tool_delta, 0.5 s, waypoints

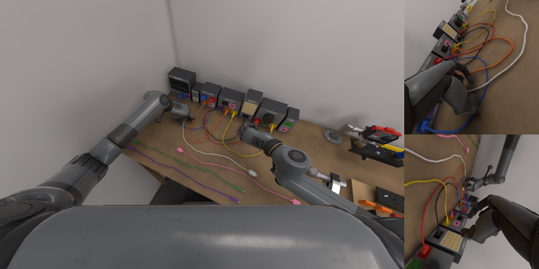R 199 469 328, 19 38 90, -98 -2 21, 13, tips 25 24 124, 26 72 125, 6 35 77, -12 33 68. L -95 603 470, 6 99 15, -99 8 -12, 16, tips 17 -24 108, 26 -68 109, 6 -44 72, -13 -40 66. Base. Head 0 58. Camera 1427, 0 85 53, 100 0 0

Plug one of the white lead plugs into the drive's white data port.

R500500500500500500499t500500500i500500500m500500500r500500499 L499499491500500500502t500501500i500499500m500500502r500500500 B500500500
